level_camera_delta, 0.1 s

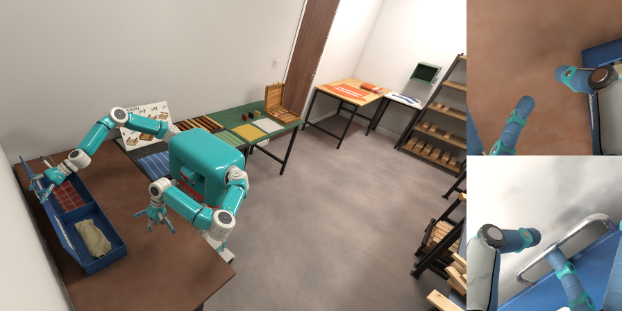R -730 838 780, -65 43 -63, 30 90 31, 12, tips 0 -13 121, 93 0 111, 0 12 120, -93 0 111. L -218 926 727, -13 98 -13, -25 -16 -96, 31, tips 0 22 123, 96 0 108, 0 -22 123, -96 0 108. Base. Camera 1116, 9 56 82, 99 -15 0

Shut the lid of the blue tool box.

R500499501500500500514t500495503i504500497m500510504r496500497 L500500500500500500501t500500500i499500501m500500499r501500500
